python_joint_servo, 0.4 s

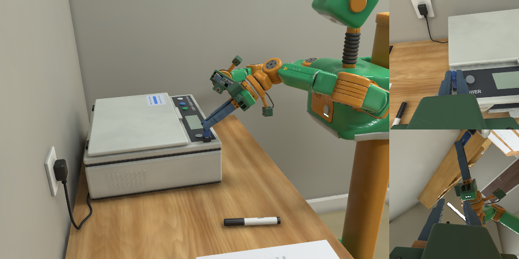R joints 77 45 -72 87 1 38 -127, 452 5 258, 20 95 22, -79 29 -53, 36. L joints 119 36 -102 102 61 -69 73, 539 125 186, 82 1 -57, 0 -100 -1, 8. Torso joints 610. Camera 734 1009 571, -16 -90 -40, -98 20 -4
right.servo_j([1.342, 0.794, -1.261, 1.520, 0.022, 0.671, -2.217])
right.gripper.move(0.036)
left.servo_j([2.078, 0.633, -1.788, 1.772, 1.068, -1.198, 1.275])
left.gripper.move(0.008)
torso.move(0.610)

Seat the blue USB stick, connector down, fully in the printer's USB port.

right.servo_j([1.342, 0.788, -1.262, 1.508, 0.021, 0.676, -2.217])
left.servo_j([2.060, 0.633, -1.794, 1.775, 1.050, -1.189, 1.287])
left.gripper.move(0.000)
